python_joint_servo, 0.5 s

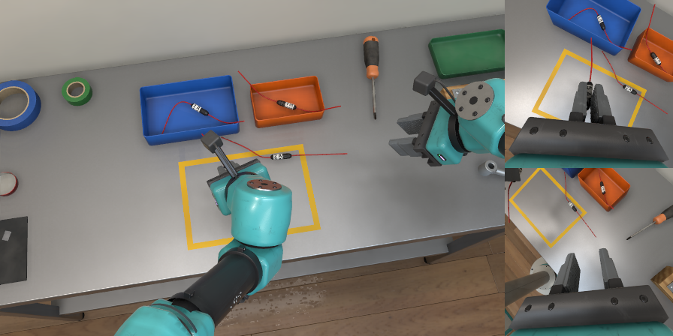R joints 1 31 88 18 42 110, 695 -263 190, 35 50 -79, 82 -58 -1, 34. L joints -21 43 111 -96 39 -63, 703 44 121, 60 19 -77, 28 -96 -2, 10. Camera 422 49 910, 34 -6 -94, -17 -99 0
right.servo_j([0.015, 0.542, 1.528, 0.308, 0.736, 1.913])
right.gripper.move(0.034)
left.servo_j([-0.365, 0.749, 1.932, -1.681, 0.687, -1.108])
left.gripper.move(0.010)

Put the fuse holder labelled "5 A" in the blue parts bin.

left.servo_j([-0.336, 0.880, 1.534, -1.406, 0.863, -1.278])
left.gripper.move(0.001)
